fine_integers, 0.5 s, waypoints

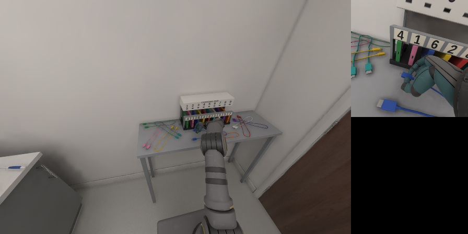R 639 -141 892, 9 52 -85, 98 -17 0, 3, tips 15 28 90, 15 49 91, 5 37 54. Base. Camera 26 140 1504, 79 -17 -59, -21 -98 0
63852,-14125,89242,-20842,-17467,-5979,276,1532,2763,8991,1547,4942,9129,513,3656,5406,0,0,0

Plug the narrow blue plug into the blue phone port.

62930,-14089,89508,-20933,-16526,-5932,31,1603,3479,8787,1646,4256,8833,512,3739,5336,7,1,-2
